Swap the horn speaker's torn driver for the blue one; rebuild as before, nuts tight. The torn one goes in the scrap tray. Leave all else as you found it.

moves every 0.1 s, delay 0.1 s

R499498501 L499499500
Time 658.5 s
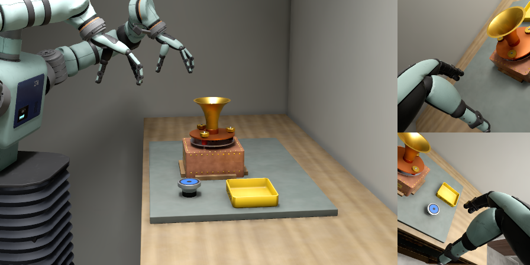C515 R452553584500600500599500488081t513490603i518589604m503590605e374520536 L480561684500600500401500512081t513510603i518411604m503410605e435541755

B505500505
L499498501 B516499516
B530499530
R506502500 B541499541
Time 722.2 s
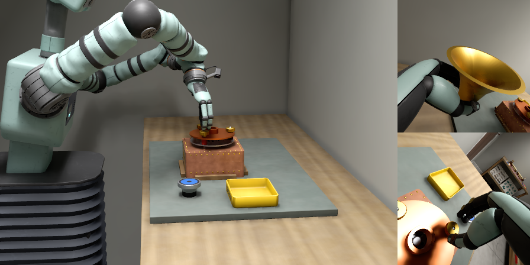C515 R502591627500600500504500400031t513517605i520561605m506561605e467519593 L493572744509531405400500490028t513482605i520441606m505441605e397586791

R499500498500547500500
R499499498500546500500
R499499499500546500500
R499500498500546500500
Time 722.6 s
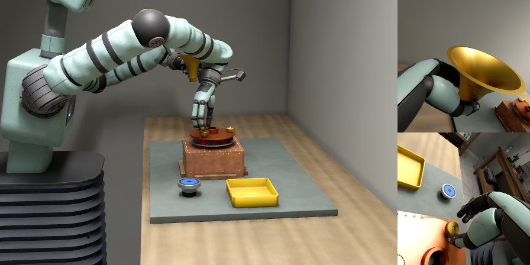C515 R503591627500600500436500423031t513517605i520561605m506561605e471526594 L493571744509531405400500490028t513482605i520441606m505441605e397586791

R499500498501546500500
R499500498501546500500
R498499498500547500500
R498499498500547500500
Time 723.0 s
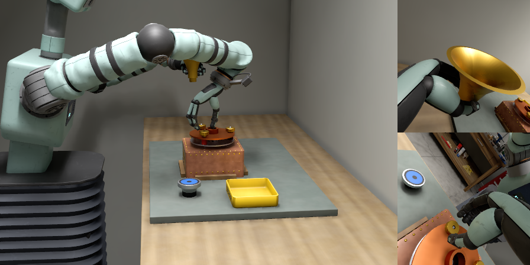C515 R503591627500600500401500484031t513517605i520561605m506561605e473535584 L493571744509531405400500490028t513482605i520441606m505441605e397586791

R498500498500547500500
R498500498500547500500
R498499498501547499500
R499499499501547499500
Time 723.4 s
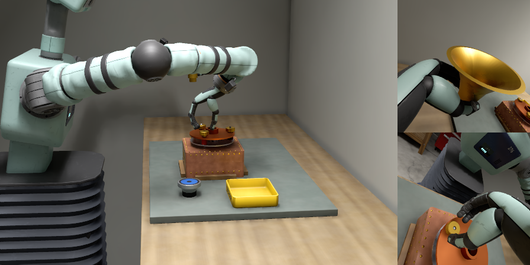C515 R502591627500600499415500553031t513517605i520561605m506561605e469542567 L493571744509531405400500490028t513482605i520441606m505441605e397586791

R499499499501541500500
R498498499501523500500
hold
hold
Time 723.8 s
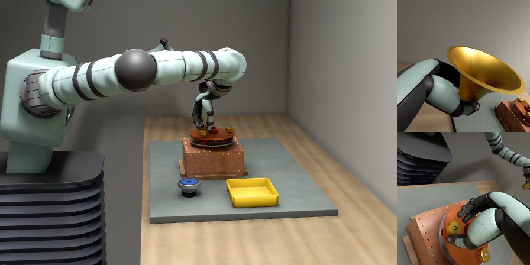C515 R502591627500600500449500586031t513517605i520561605m506561605e464543558 L493571744509531405400501490028t513482605i520441606m505441605e397586791

hold
R499504500
R499508500
R499508500
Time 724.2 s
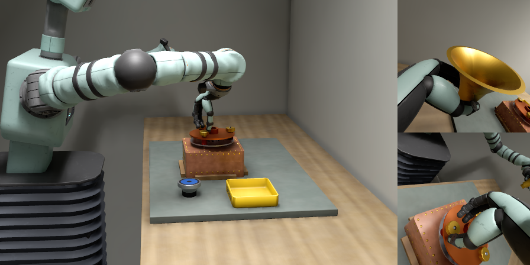C515 R502593627500600500449500586031t513517605i520561605m506561605e465544558 L493571744509531405400500490028t513482605i520441606m505441605e397586791

R499507500t500499500i500501500m500501500
R499504499
Rt500504500i500498500m500497500
Rt500506500i500495500m500495500
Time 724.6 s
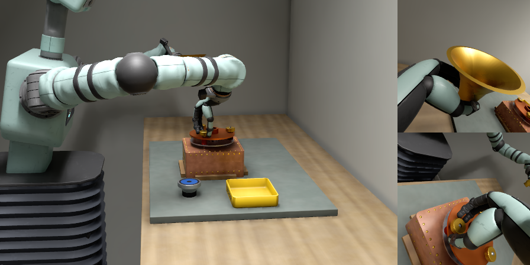C515 R503596627500600500449500586032t513517605i520562605m506562605e465545558 L493571744509531405400500490028t513482605i520441606m505441605e397586791

Rm500495500
R499498499500499499500t500505500i500496500m500495500
R499499500500501499500t500501499i499500500m500499499
R499499500500518500500t500508498i499498499m500497498
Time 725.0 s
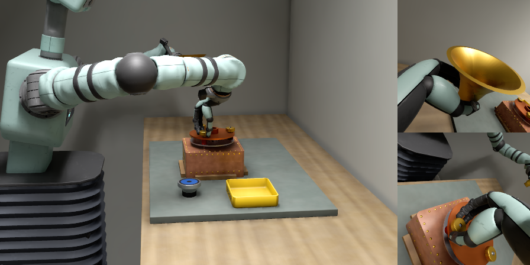C515 R503596627501600500449500586022t513522605i520557605m506556606e465545558 L493571744509531405400500490028t513482605i520441606m505441605e397586791

R499499499500535500500t501515495i499494498m500494497
R498498498501542500500t502520494i499491498m499492497
R497498499501542500500t503518494
R498498500500542500500t504518494i499491498m499492497
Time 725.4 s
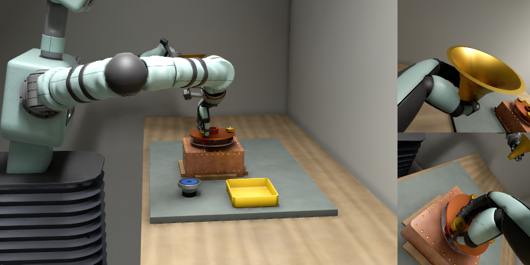C515 R503596627500600500498500600019t511525604i520556605m505555604e456543549 L493571744509531405400500490028t513482605i520441606m505441605e397586791

R498497501501535500500
R498498500501501500500
R498498500499465500500t505518494
R499498501499448500500
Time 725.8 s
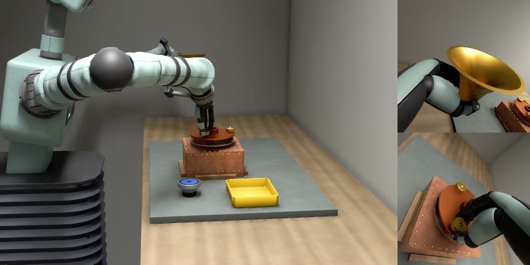C515 R503596627500600500519500598018t511525604i520556605m504554604e456543549 L493571744509531405400500490028t513482605i520441606m505441605e397586791

R498498501500443500500
R497498500500442500500
R497498500500442501500
R498498500500442501500
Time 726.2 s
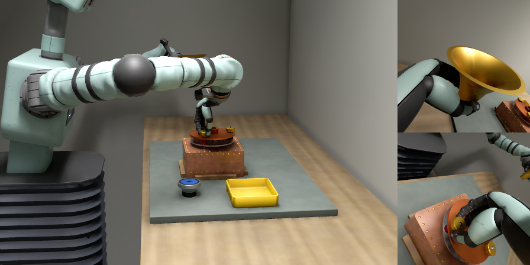C515 R503596627501600500438501578018t512525604i520556605m504554604e468546563 L493572744509531405400500490028t513482605i520441606m505441605e397586791

R498498499500442500500
R497498499499443500500
R498498499499443499500t503515495m501494498
R498498499499443499500t503513497i499492498m501496499
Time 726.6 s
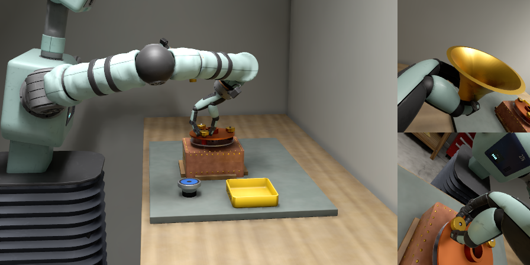C515 R503596628500600500400500502018t513525604i520556605m504554604e474539583 L493572744509531405400500490028t513482605i520441606m505441605e397586791

R498498498499443499500t502511497i499492498
R499498498500443500500
R500499498500443500500i499493498
R500499498500443500500t502514496i498492498m500494498
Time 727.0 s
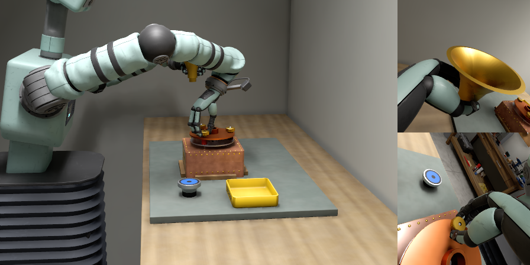C515 R502596628500600500434500425019t513524604i520557605m505554605e472529594 L493571744509531405400501490028t513482605i520441606m505441605e397586791

R500499498500443500500t503516495i498491497m500493497
R500499499500443500500t504518494i498490497m500492497
R500498499500443499500i499490497
R500498499500443500500
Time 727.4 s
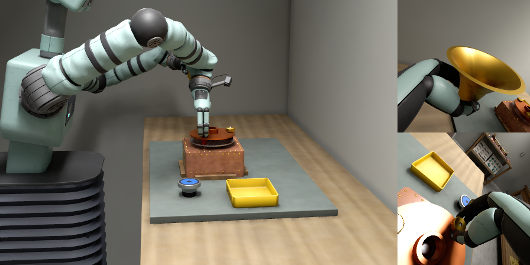C515 R502596627500600499515500401018t512524604i519556605m505555605e467520590 L493571744509531405400501490028t513482605i520441606m505441605e397586791

R500499500501443500500
R500499500501443500500
R500499500501443500500
R500499500501443500500
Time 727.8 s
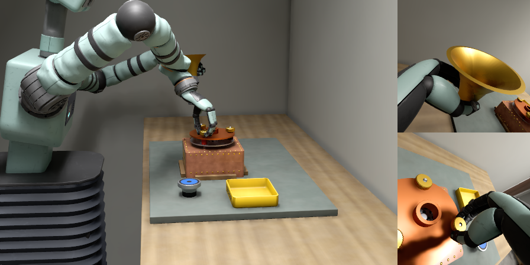C515 R502596627500600499585499448018t512524604i520556605m505554605e460519573 L493571744509531405400501490028t513482605i520441606m505441605e397586791

R500498501501443501500
R499498501501443501500
R499498501502446500500
R499498501502465499500 Lt503487497m500507497
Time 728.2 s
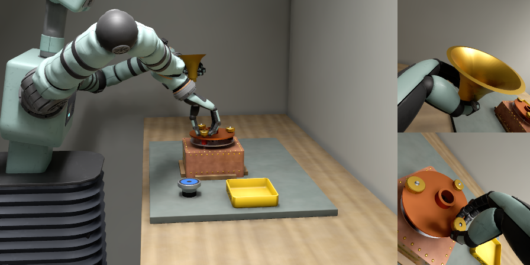C515 R502596627500600499595501531018t512524604i520556605m505554605e452526554 L493571743509531405400500490028t513482605i520441606m505441605e397586791

R499498501501487499500
hold
hold
R498495501
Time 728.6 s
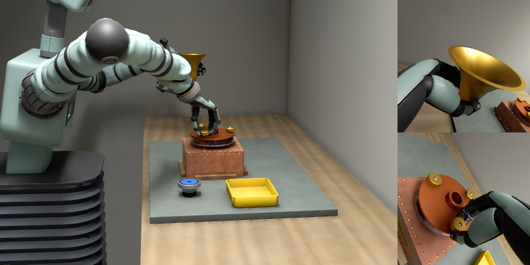C515 R503596627501600500586499551018t512524604i520556605m505554605e451527552 L493571744509531405400500490028t514482605i520441606m505441605e397586791

R498492501 Lt500487497i499507498m500506498
R498491501
R498490501
R498489501
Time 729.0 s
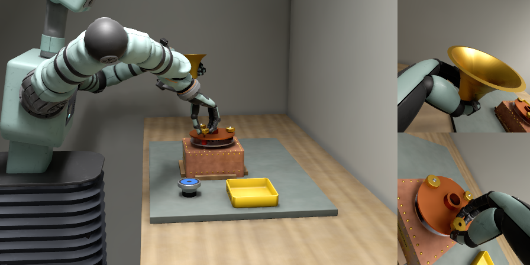C515 R502593627501600500586499551018t512524604i520556605m505554604e450526552 L493571744509531405400500490028t514482605i520442605m506441605e397586791

R499490501
R499494500t503515495i499492498m500495498
Rt503512496i499493498m500496498
hold
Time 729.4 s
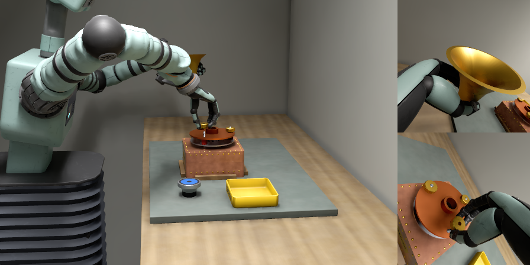C515 R502591627501600500586500551018t514524604i520556605m505553604e449525552 L493571744509531405400500490028t513482604i520442605m506441605e397586791

Rt501512497
hold
hold
R497494505500503500500
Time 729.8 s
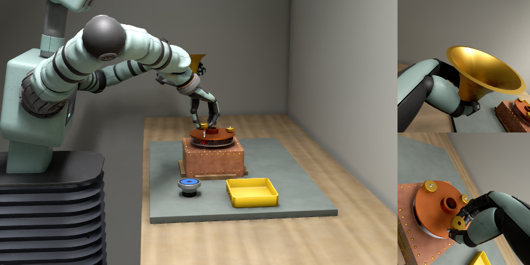C515 R502591627501600500586500551019t515524604i520557605m505553604e449525552 L493571744509531405400500490028t513482604i520442605m506441605e397586791

R495490513500506500500e506489514
R492489524500509500500e511485524
R489491535500513500500e517483533
R486496545500516500500t499513496m500496499e523482549
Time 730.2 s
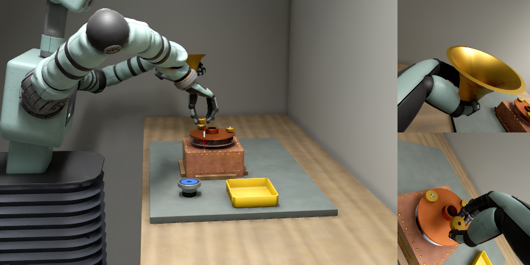C515 R500588635500600500591500541019t515524604i520557605m505553604e453519562 L493571744509531405400500490028t513482604i520442605m506441605e397586791

R483503552500519500500t499515495i499491497m500495498
R483513553501520500500t500517494i499490497m500494498
R484524549501520500500t501518494
R487537540501521500500
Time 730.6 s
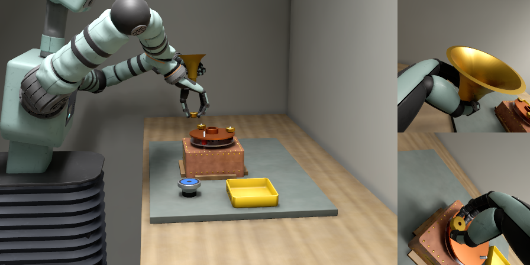C515 R493592658500600500599500513018t513525604i520556605m506554604e464515592 L493572744509531405400500490028t513482604i520442605m506441605e397586791

R490545529501520500500t502517494
R493546517501518500500
R495541509501515500500
R497532503500510499500
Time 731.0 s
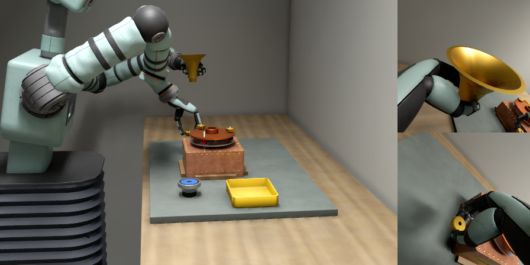C515 R489611670499600500599501483018t512525604i521556605m506554604e470526613 L493572744509531405400500490028t513482604i520442605m506441605e397586791

R498522500500506499500
R499511499500503500500t503514496i498491498
Rt502511497i498493498m500496498
R499498499501500500500t502511497
